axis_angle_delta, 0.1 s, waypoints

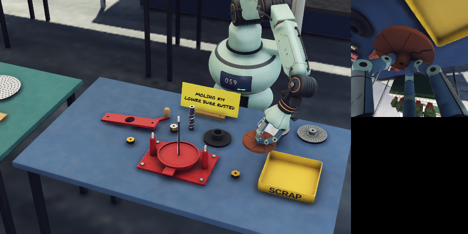R 583 228 946, 15 -43 -89, 94 34 -1, 13, tips 0 -36 146, 3 2 144, -3 2 147. Base. Camera 2041 475 2047, -77 -30 -57, -36 93 0

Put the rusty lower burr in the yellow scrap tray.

position: -1.5 6.6 -3.6; rotation: -0.22 0.19 -0.96 1.2; gripper: 3.3; thumb: 0.0 2.9 -1.2; index: -2.9 -1.7 -2.9; middle: 3.4 -1.9 -3.5
base: 0.0 0.0 0.0
